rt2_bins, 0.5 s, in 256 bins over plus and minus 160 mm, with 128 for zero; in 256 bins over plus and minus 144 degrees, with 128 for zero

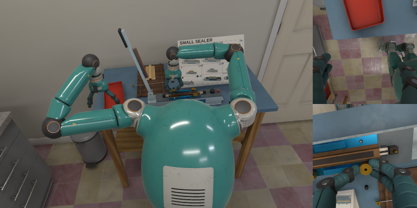R 402 65 88, -1 1 -100, -3 100 1, 16, tips 0 -17 145, 12 15 146, -12 16 146. L 183 404 173, 0 0 -100, 0 -100 0, 126, tips 0 75 145, 12 -74 147, -12 -74 147. Base. Camera -554 28 826, 74 11 -66, 8 -99 -8

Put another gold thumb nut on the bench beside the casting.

0 128 128 134 128 128 134 253 128 128 128 128 128 128 128 128 128 128 128 128 128 128 128 0 128 128 128 128 128 128 128 128 128 128 128 128
